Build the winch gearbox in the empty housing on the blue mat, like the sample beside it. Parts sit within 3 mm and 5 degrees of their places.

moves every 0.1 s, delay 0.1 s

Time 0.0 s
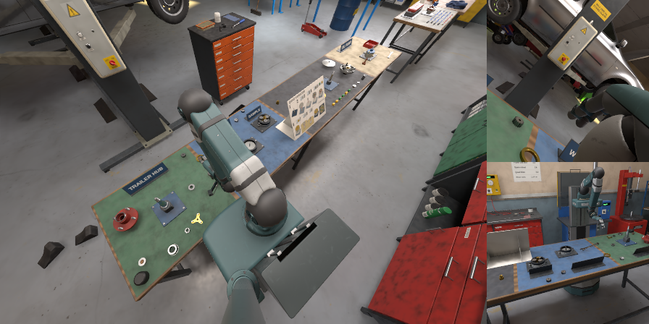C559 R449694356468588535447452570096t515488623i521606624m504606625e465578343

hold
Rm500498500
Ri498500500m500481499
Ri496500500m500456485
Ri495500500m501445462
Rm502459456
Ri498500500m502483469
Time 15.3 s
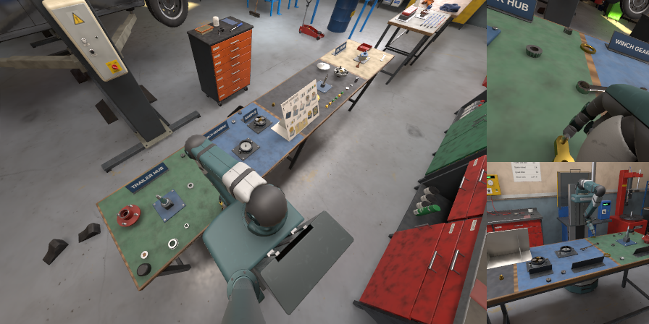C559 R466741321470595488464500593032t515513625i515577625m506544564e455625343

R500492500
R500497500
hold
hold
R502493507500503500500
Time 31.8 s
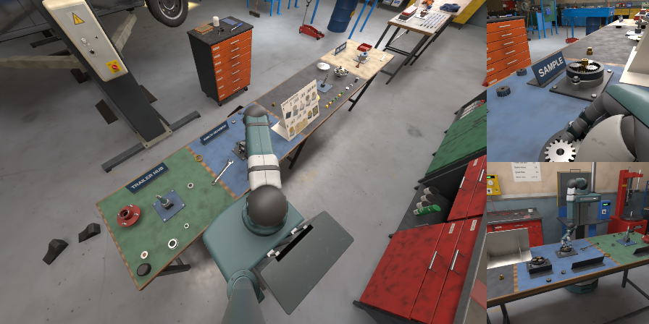C559 R498734431448573544563498578017t517524625i515566626m507545563e510612368

R500501500t500502500i500498500
Rt501499500i500501500
Rt501496500i500503500
Rt500494500i500504499
Rt499492500i500508499m500499505
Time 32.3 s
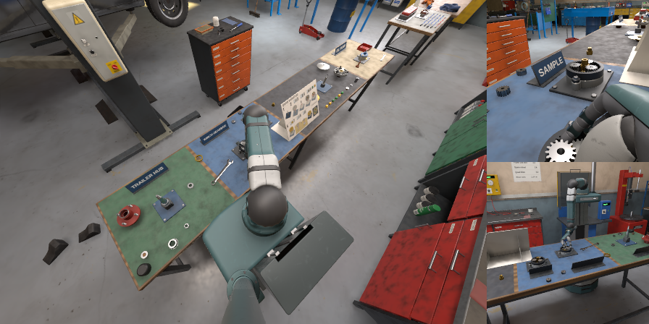C559 R498734431448573544563498578018t517523624i515568626m507545563e510612368

Rt498492501i500506500m500500506
Rt498491500i500503500m500500506
Rt498491500m500499505
R500500499t498484500i501505500m500499504
R499492500t498477500i501510500m500499503
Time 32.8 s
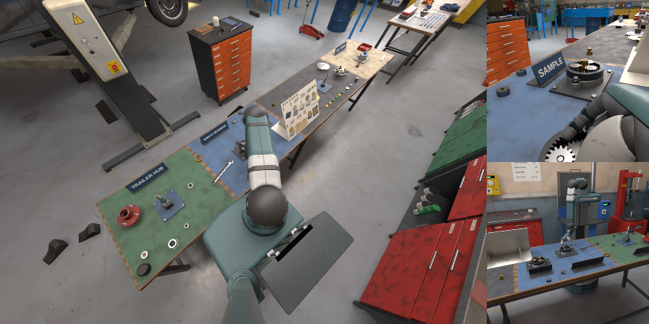C559 R498734432448573544563498578024t516521624i515575625m507544571e510612368

R498483503t498475499i500509500
R496478517500501502500t500493500m500500501
R494480529500501503500t501506501
R494485529t501510501
R495490521500500502500
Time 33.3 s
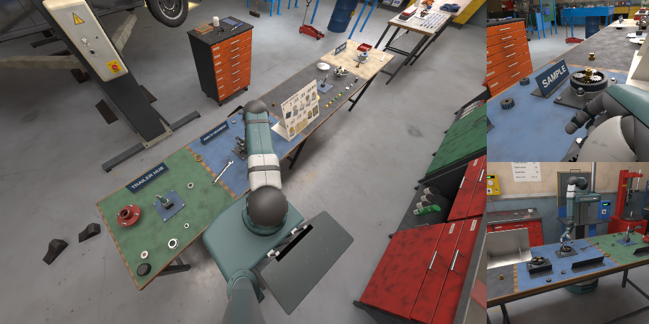C559 R496727438446572544563499577048t515501624i515584625m507544574e509606368

R498495510
R500498503
hold
R501500500500500500500
hold
hold
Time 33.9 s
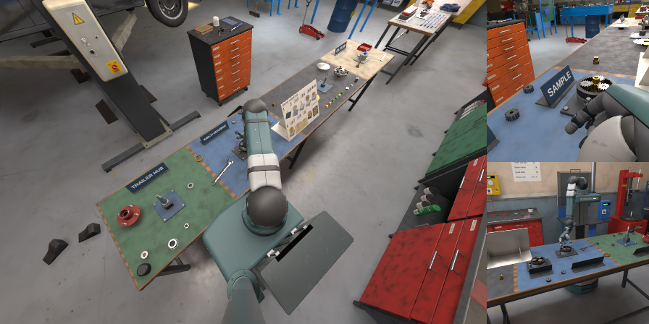C559 R495724443446571545564500577041t515508624i515585625m507544574e509606368

B504500498
B515500490
R499501501 B530499480
R499502503500500500500 B545499470
B554498466
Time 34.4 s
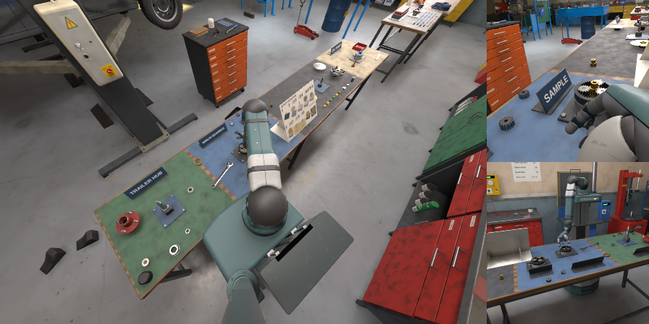C559 R495724444446571545564500577041t515508624i515585625m507544574e509606367

R500501501 B558498463
B555498465
B548499471
B536499478
B520500487
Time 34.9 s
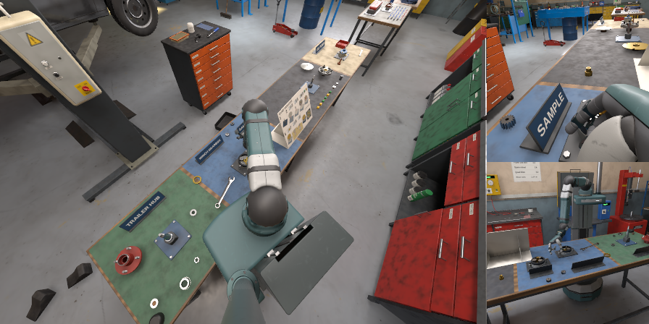C559 R496724443446571545564500577041t515508624i515585625m507544574e510606365

R501498498
hold
hold
hold
hold
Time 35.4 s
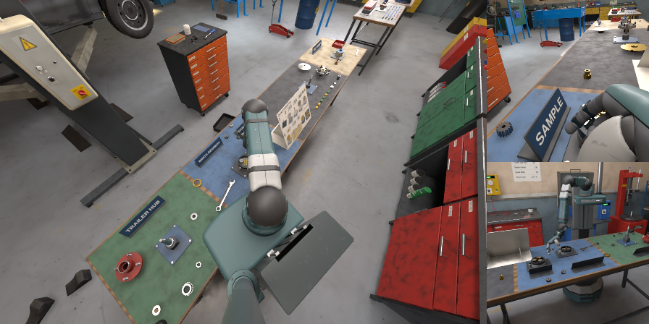C559 R495724444446571545564500577041t515508624i515585625m507544574e509606368

hold
hold
hold
hold
R494504503500499500500
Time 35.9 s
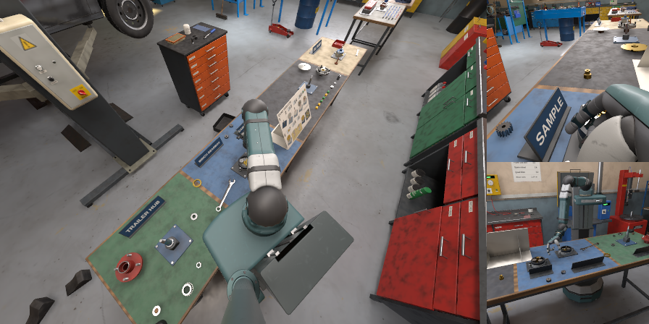C559 R495724443446571545564500577041t515508624i515585625m507544574e509606368

R486508507501497500500
R477514512501496499500
R471518514501494499500
R469519516502494499500
R471518515502495499500
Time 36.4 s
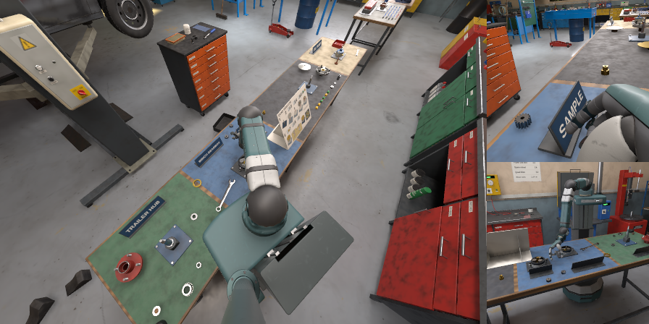C559 R485730449443571542558498581041t515508624i515585625m507544574e505613368

R478513511501496499500
R484509507
R493504504500499500500
R498501501
R500500500
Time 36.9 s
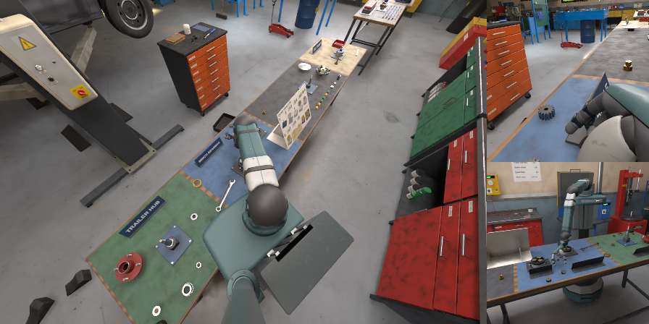C559 R476736453442571540554497584041t515508624i515585625m507544574e500624366

hold
R499501500t500504500i500495500
R493506502500499500500
R487512505500498500500i500495500
R483518507500497500500t499504500i500495500
R482521508i500495500
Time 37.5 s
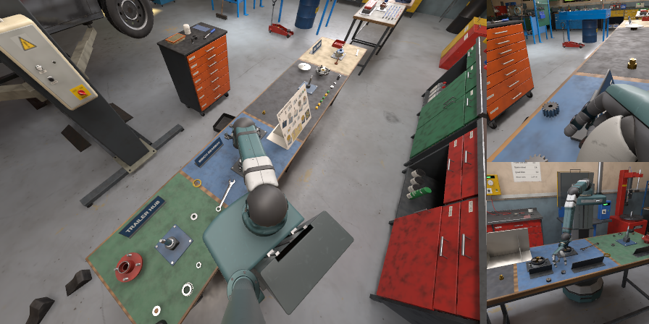C559 R473738454441571539553497585036t516511624i515580625m507544574e499627366

R486518507500498500500t500504500i500495500
R491512505t500504500i500495500
R496506503t500504500i500495500
R499502501501500500500t500504500i500495500
Rt500504500i500495500
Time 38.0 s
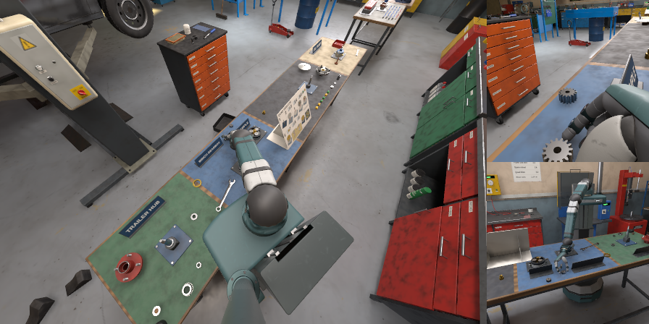C559 R467746457440571537550497587026t515517624i515572625m507544574e497640362

Rt500505500i500495500
Rt500505500i500495500
Rt500505500i500494500
Rt500501500i500498500
Rt500506499i501493498m500500499
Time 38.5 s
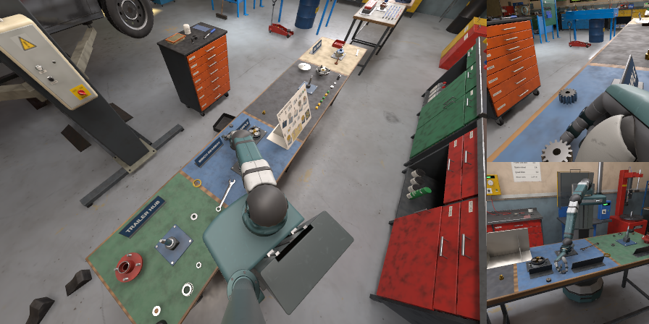C559 R467746457440571538550496587018t515522625i515566626m507544574e497640362

Rt501513497i502488496m500500497
Rt501516496i502485495
R500498500m500500497
R500496500t501516496i502484495m500500497
R500492500m500500497
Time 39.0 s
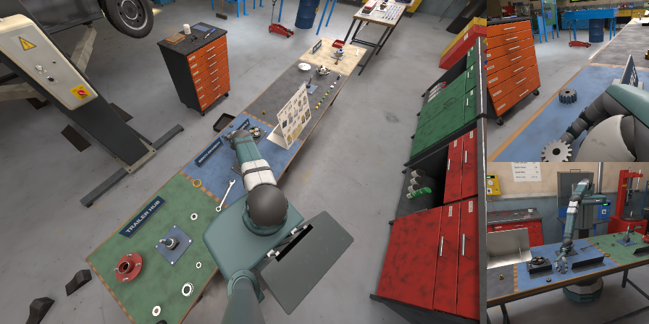C559 R467746457440571538550497587016t515523624i515564625m507544571e497640362

R500488500m500500497
R500486500
R500487499m500500497
R500492500
Rm500500497
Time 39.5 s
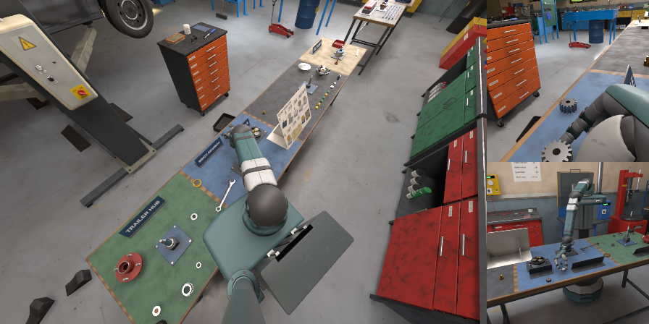C559 R467740457440571538550496586016t515524624i515564625m507544567e497633364

hold
hold
R503493494m500501499
R507486486
R514483475500501500500
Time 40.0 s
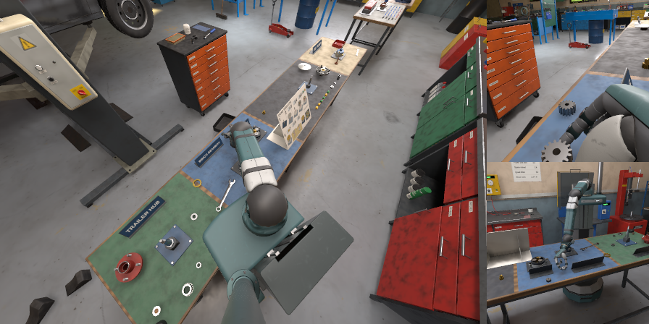C559 R468738455440571538550496586016t515524624i515564625m507545563e497631364

R519485464500502501500
R522485458500503501500
R522486456500503500500
R523488456499503500500
R523491455499503500500
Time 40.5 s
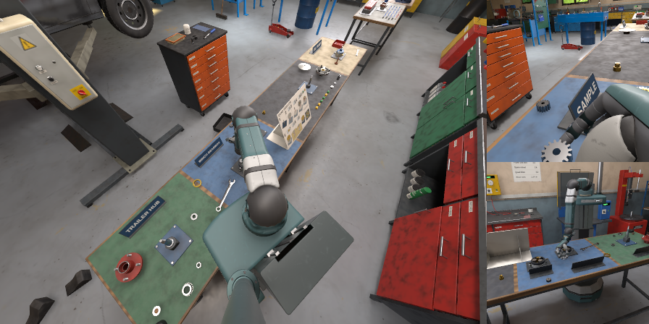C559 R479730436442570541554496584016t515524624i515564625m507545563e500613367

R524494455500504501500
R525496455500504501500
R524498455500504500500
R525499455500504500500
R524501455500505501500
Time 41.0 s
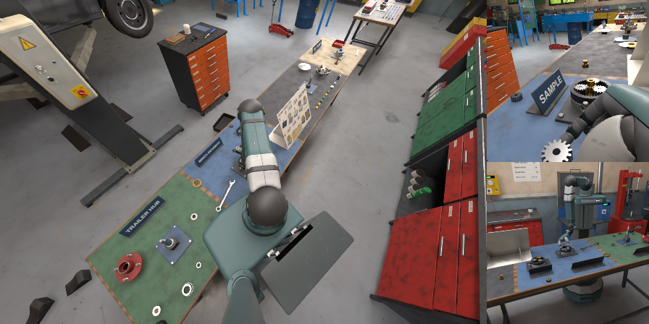C559 R492727413444570545560497580016t515524624i515564625m507545563e505605367

R525501455499506501500
R524502456499506501500
R522503459500505500500
R515507471500504500500
R509510484
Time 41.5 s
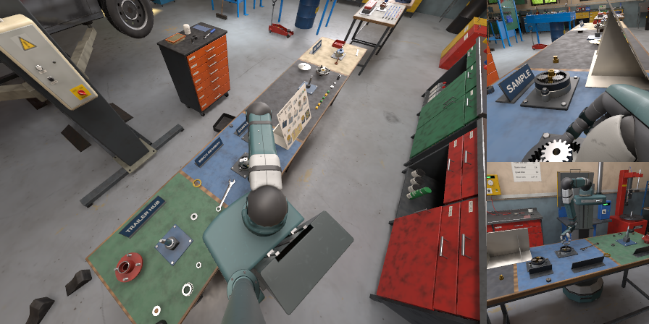C559 R504728390448570549568498574016t515524624i515564625m507545563e513609368

R504508494500501500500
R501503498
hold
hold
R501502500
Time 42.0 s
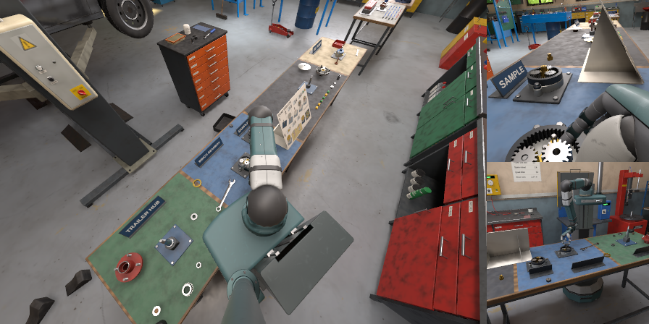C559 R506731388449570550569498573016t515524624i515564625m507545563e515614368

R502505501500501501500
R502506501
R501504500
R500503500
R500502500
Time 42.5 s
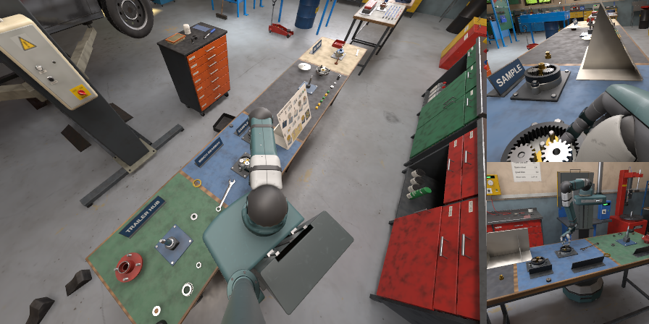C559 R506733388449569551569498572016t515524624i515564625m507545563e515616368

R501502500
hold
R501501500
R500501500500500500500
R500502500
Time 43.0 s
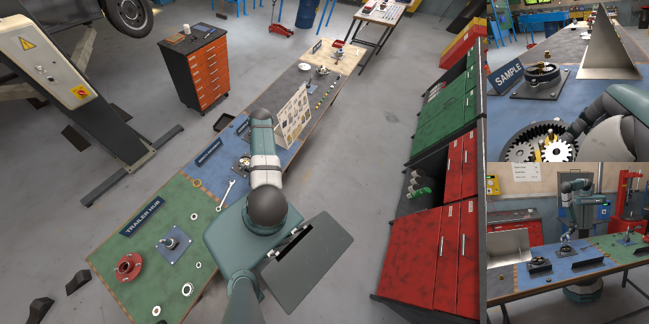C559 R507734388449570551569498572016t515524624i515564625m507545563e515616368

R500502500
hold
hold
R500499500
R500497500501499499500
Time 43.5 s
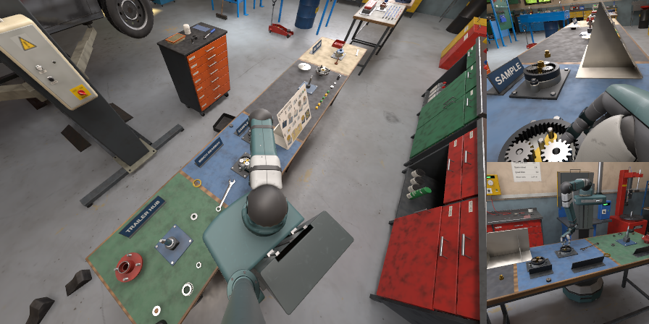C559 R506734388449570551569499572016t516524624i515565625m507545563e515617368

hold
hold
R501501500500500500500
hold
R500502500
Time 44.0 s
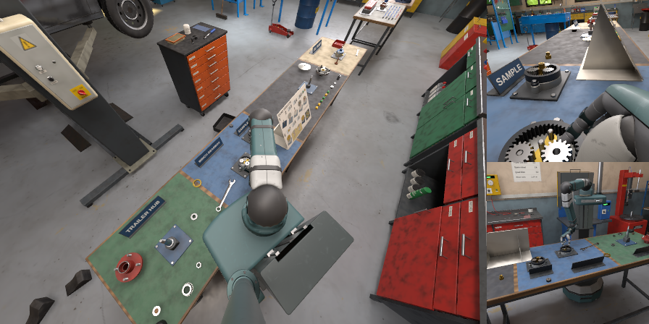C559 R507734388450570551569497572016t515524624i515565625m507545563e516617368

hold
R500501500
hold
hold
R500497500
R500494500
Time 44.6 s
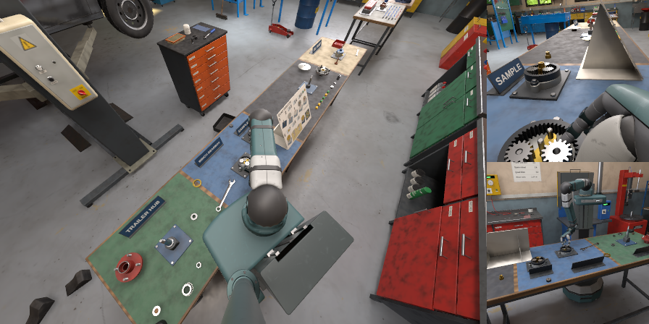C559 R507734388449570551569497572016t515524624i515565625m507545563e515617368

R500492500
R500493500
hold
R500498500
hold
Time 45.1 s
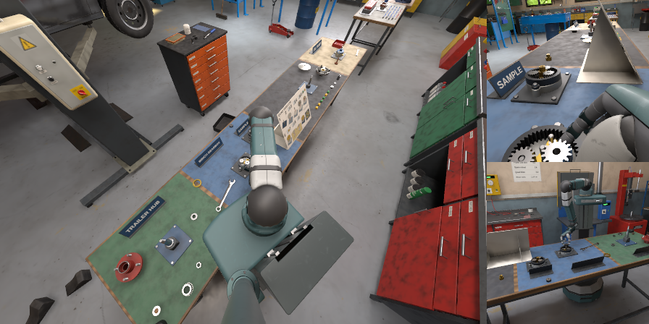C559 R507731388449570551569497572016t515524624i515565625m507545563e515614368

hold
R500502500
R499504500501500501500
R499504500
R500503500
R501503500
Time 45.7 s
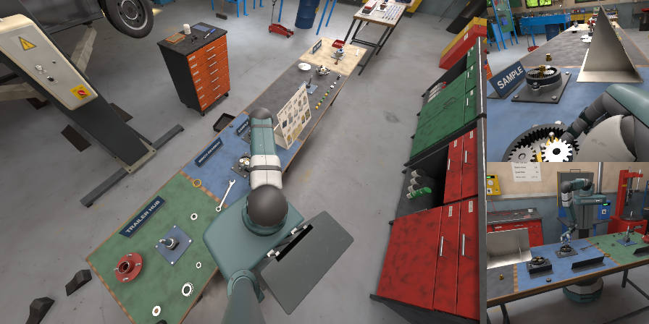C559 R506732388449569552569497572016t515524624i515565625m507545563e515616368

R501503500500500500500
R501502500
R501501500
R500501500
R500502500
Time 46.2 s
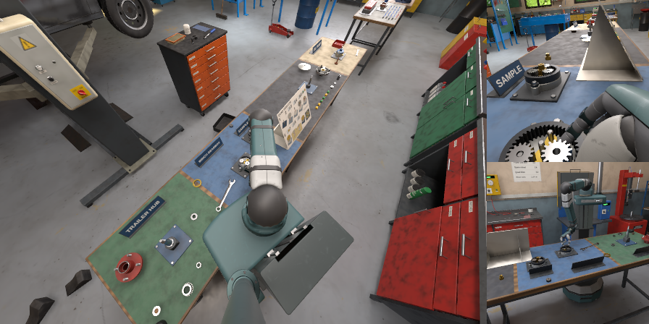C559 R507734388449569552569497572016t515524624i515565625m507545563e516617368

R500502500
hold
R500501500
hold
hold
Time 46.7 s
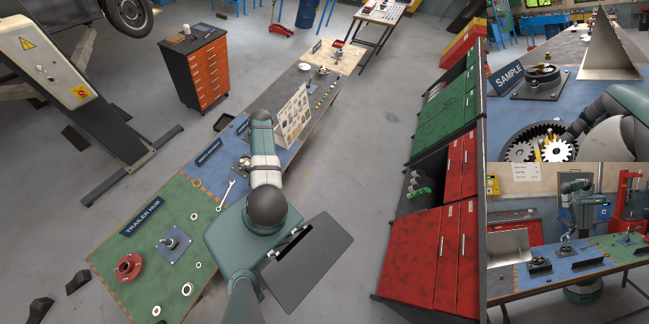C559 R507734388449569552569497572016t516524624i515565625m507545563e515618368

R500499500
R500498500500499499500
hold
hold
R501500500
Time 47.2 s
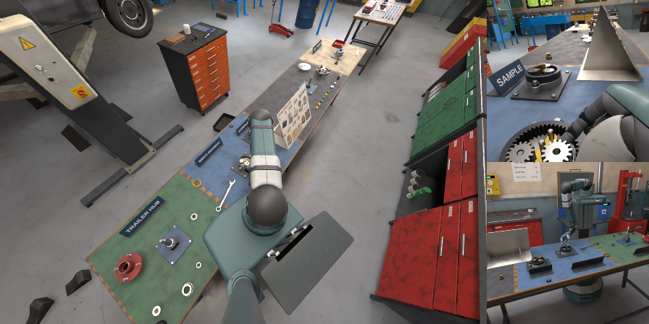C559 R507734388450569551569497572016t515524624i515565625m507545563e515617368

R501501500
hold
R500501500
R500501500
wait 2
R500501500t500508499i501492498
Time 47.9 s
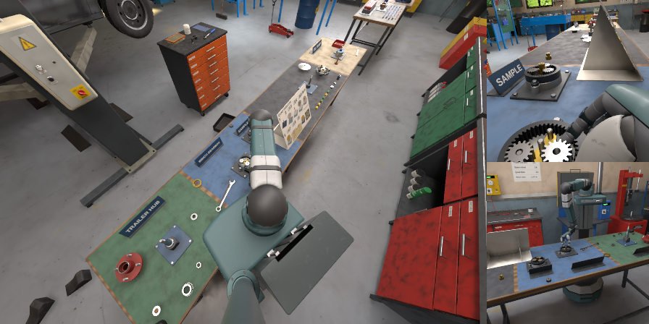C559 R507734388450569551569496572016t515524624i515565625m507545563e515618368

R500502500t500499500i500499500
Rt500498500i500502500
Rt500495500i500503500
R500501500t499492500i500507499m500499503
Rt499491501i500507500m500499507
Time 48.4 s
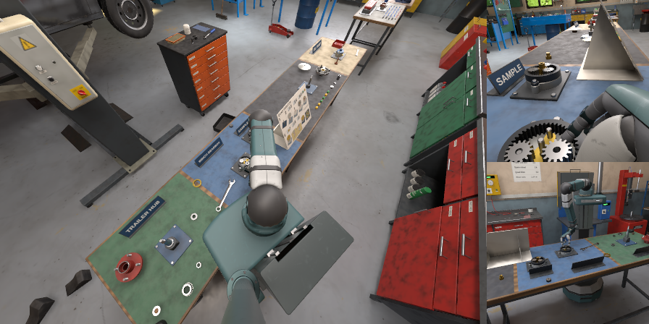C559 R506734388450569551569496572018t516524623i515569626m507545563e515618368

Rt499489501m499498507
Rt499489501i500501500m499500506
Rt499488501m499500505
R500497499500500500500t499487501
R499492499t499486501m500500502
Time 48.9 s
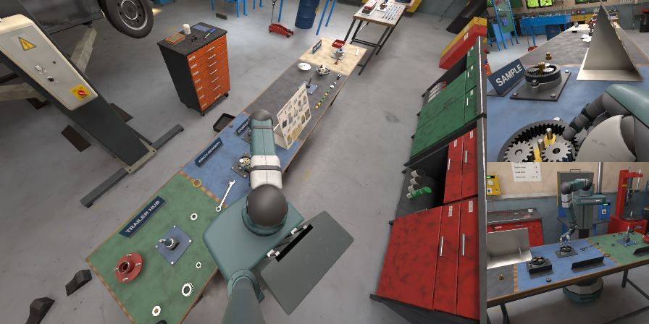C559 R507734388450569552569496572021t515523623i515575625m506543573e515618368

R499489499
R500489500t500504500
R501493500t501508500
Rt501508500
hold
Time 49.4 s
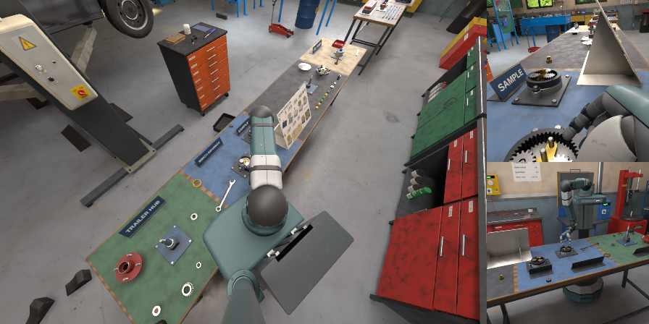C559 R507730388450569551569496572028t515516624i515575625m506543574e515614368

hold
R496491498500499500500t500494500i501507500
R491482495500497499500t500490500i501510500
R479482487499493498500i500509500
R466487479497488497500
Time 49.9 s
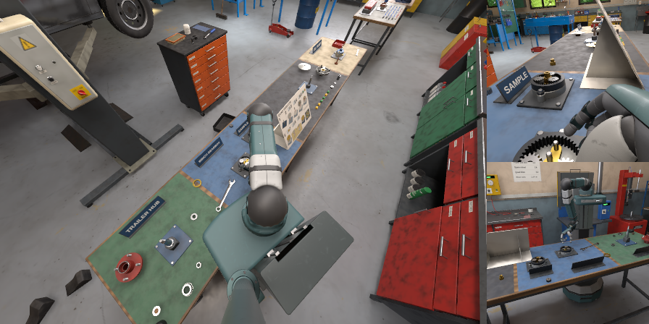C559 R504725386449570550567496574036t515512624i515582625m506543574e514610368

R457490475497485497500
R455492474497484496500
R454493473497483496500
R454494473498482496500
R454494473498482496500
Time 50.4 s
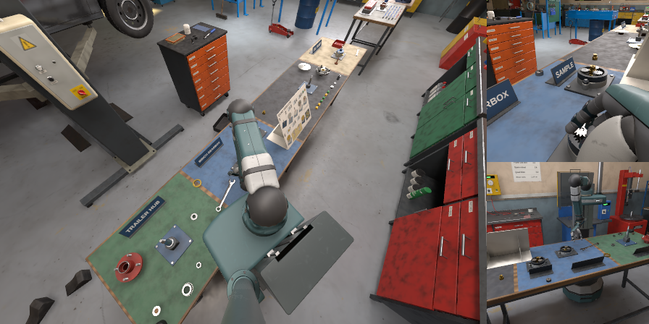C559 R482721372443576530543497590040t515509624i515585625m506543574e496604366

R455494474498482496500
R456493474498482497500
R455493474498482497500
R456494474498482496500
R456494474499482496500
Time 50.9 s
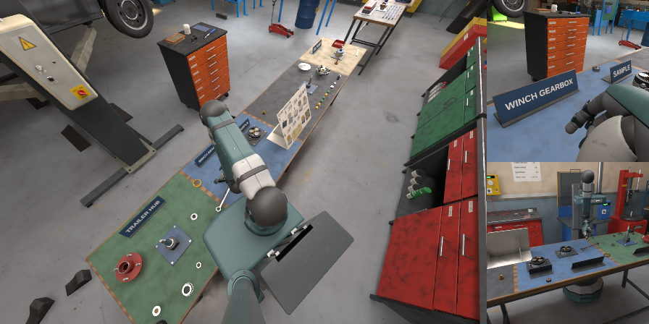C559 R460718358442581509512498599040t515509624i515585625m506543574e474598356

R456494473499482496500
R456494473499482496500
R455493473499482496500
R456493474500483496500
R465495479500487497500
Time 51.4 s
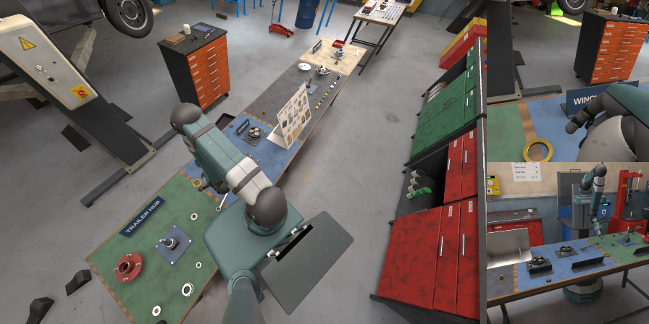C559 R437715344449585490480499598040t515509624i515585625m506543574e457588341

R476497485500491498500
R487498492500495499500
hold
hold
hold
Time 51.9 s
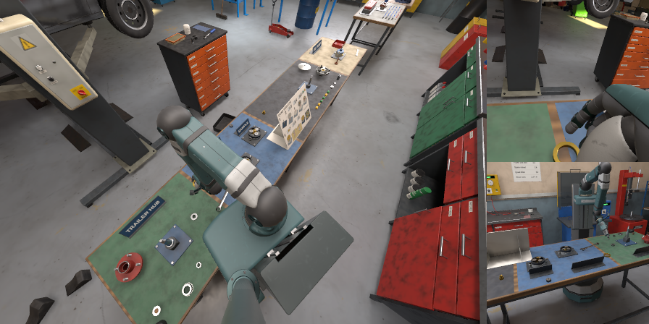C559 R429714339453587484468500595040t515509624i515585625m506543574e451583332

B498500497
B492500490
B483500478
R502499499 B473501467
B464501457
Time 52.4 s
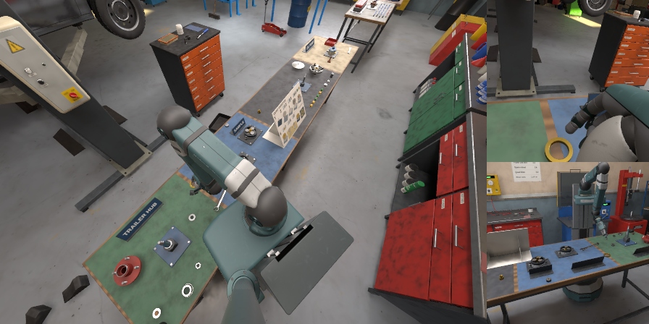C559 R429714339453587484468500595040t515509624i515585625m506543574e450584332

R502499500 B456502449
B450502440
B445503431
B441504425
B438504421
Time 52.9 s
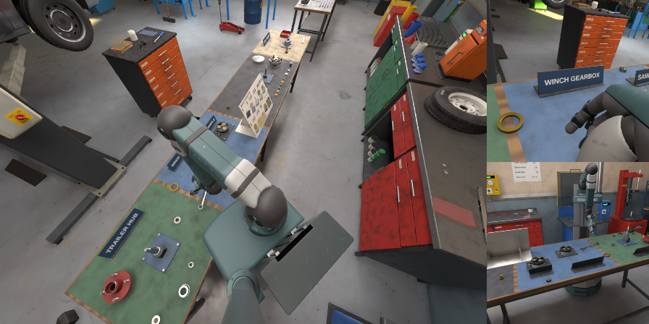C559 R429714339453587484468500595040t515509624i515585625m506543574e448584332

B436504420
B437504420
R500500500500501500500 B439505421
B441504424
B446504432
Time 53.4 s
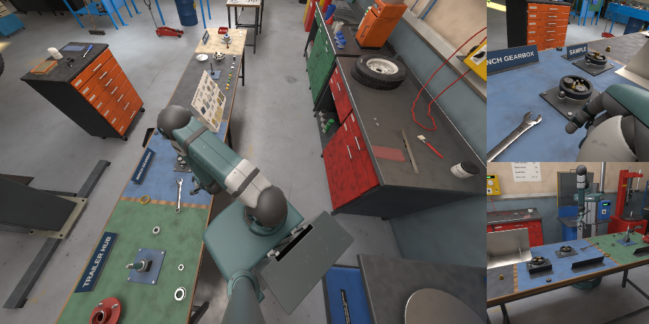C559 R429714339452587484469500595040t515509624i515585625m506543574e448584333

R500500499500500500500 B451503439
B457503446
B466502457
R499500501 B475501469
B484501481
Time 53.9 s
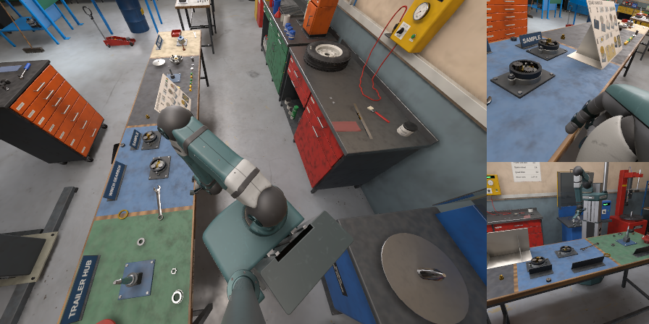C559 R429713339452586484469500595040t515509624i515585625m506543574e449584333

B493501490
R499500500 B504501489
B516501479
B528500461
R499501503 B539498443
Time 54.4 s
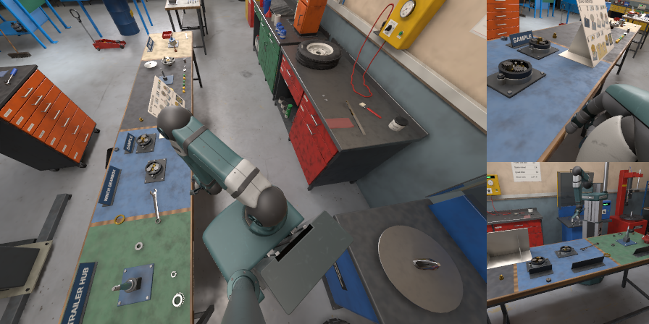C559 R429713339452586484469500595040t515509624i515585625m506543574e451583331

R500501503 B548497431
B555496426
B559496422
B560495420
B558495423
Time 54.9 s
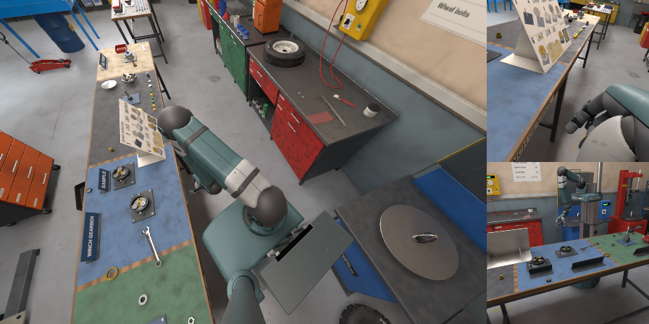C559 R429714339452587484469500595040t515509624i515585625m506543574e452583328

B554496429
B548496439
B539497450
B528498464
B516498481
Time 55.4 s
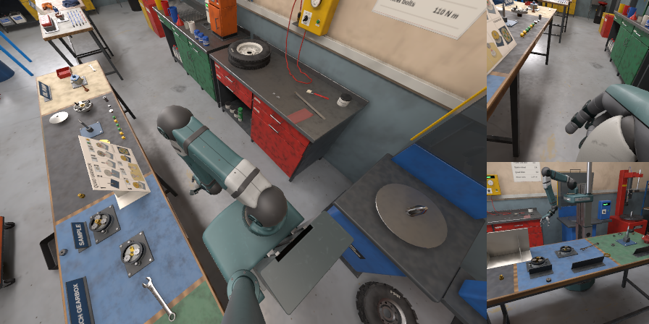C559 R429714339452587484469500595040t515509624i515585625m506543574e452583329

R501499498 B507499496
R501499497 B506499509
B512499519
B521499528
R498501502 B528500539
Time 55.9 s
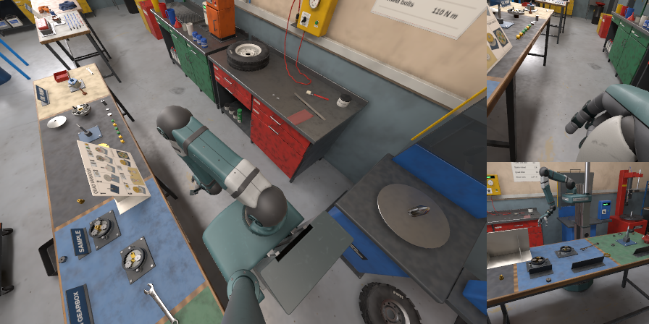C559 R429713339452586484469500595040t515509624i515585625m506543574e452584333

B535500550
R499500499 B541501558
B547502565
R499501501500499499500 B551503573
B555503577
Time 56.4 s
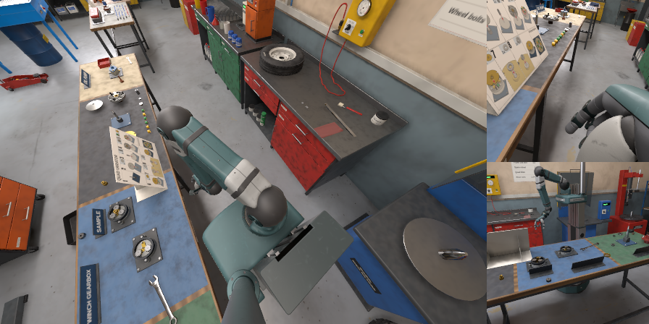C559 R429714339452586484469500595040t515509624i515585625m506543574e454584332

R499500499 B559504582
B563505586
R499500500 B564505588
B565505587
B564506587
